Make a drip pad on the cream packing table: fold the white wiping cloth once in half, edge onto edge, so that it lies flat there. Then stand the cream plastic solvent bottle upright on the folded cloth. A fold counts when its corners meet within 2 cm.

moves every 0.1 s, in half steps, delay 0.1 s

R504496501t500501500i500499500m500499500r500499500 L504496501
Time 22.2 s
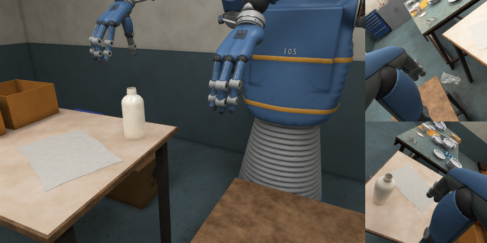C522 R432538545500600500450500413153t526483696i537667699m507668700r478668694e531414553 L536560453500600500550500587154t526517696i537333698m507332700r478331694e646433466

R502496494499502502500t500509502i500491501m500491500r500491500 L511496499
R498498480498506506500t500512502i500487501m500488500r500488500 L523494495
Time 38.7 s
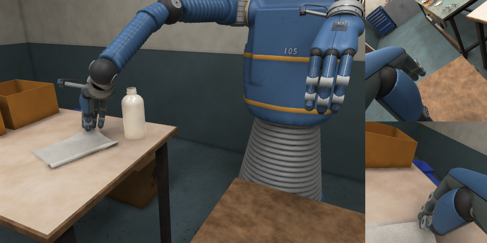C522 R405599495474596510473483595000t527566698i538582701m507579699r478581694e489494538 L597555435500600500550500587154t526517696i537333698m507332700r478331694e706424458

Rt501514495
hold
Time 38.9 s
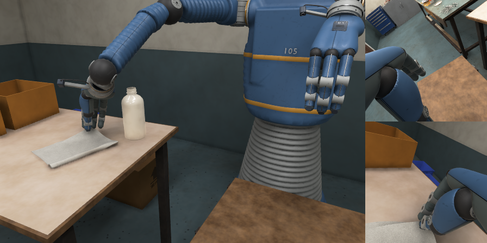C522 R405599495475596511473482595000t527566699i538583701m507579699r478581694e489494538 L597555435500600500550500587154t526517696i537333698m507332700r478331694e706424458

Ri499492497
R503492503t501507497i500497499m500504500r499506501
R503488503t500486500i500517501m500519501r499515501
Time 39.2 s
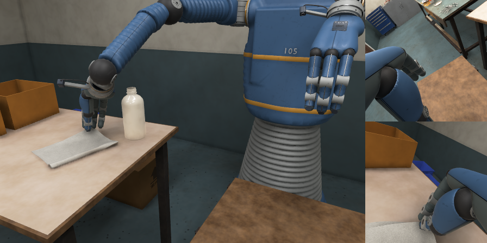C522 R405599495475596511473482595000t526565699i537582700m507579699r478581694e489494538 L597555435500600500550500587154t526517696i537333698m507332700r478331694e706424458

R503484503t500469500i501535501m500535501r500534502
R505482504t501467500i501535500m500540502r501536500
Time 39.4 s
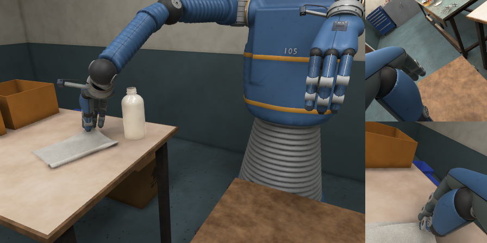C522 R405599495475596511473482595000t526563698i537584701m507586699r477588695e489494538 L597555435500600500550500587154t526517696i537333698m507332700r478331694e706424458

R505476504t500475500i500520499m500524500r501523498
R505468504i499511499m500510499r500511498
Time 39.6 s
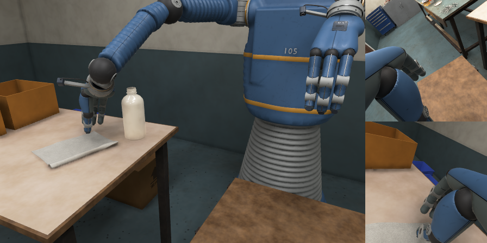C522 R405597495474596511473482595048t526538699i538612701m507613701r478613696e489493538 L597555435500600500550500587154t526517696i537333698m507332700r478331694e706424458

R503450509t500495500i499506499
R503432518r500502500
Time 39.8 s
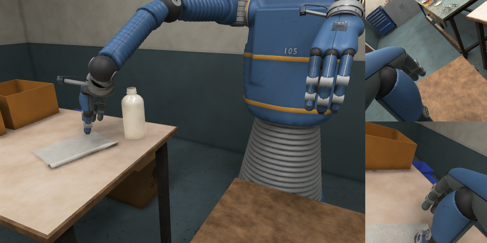C522 R405596495474596511473482595066t526529699i537618701m507622700r478622694e488492538 L597555435500600500550500587154t526517696i537333698m507332700r478331694e706424458

R500418532
R501416547
